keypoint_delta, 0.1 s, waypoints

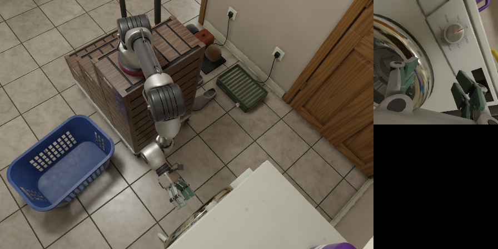R 97 1237 254, 62 22 -75, -45 -69 -57, 83. Camera 1948, 7 89 44, 100 -8 0

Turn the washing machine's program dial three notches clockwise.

R559465492516455487492445505
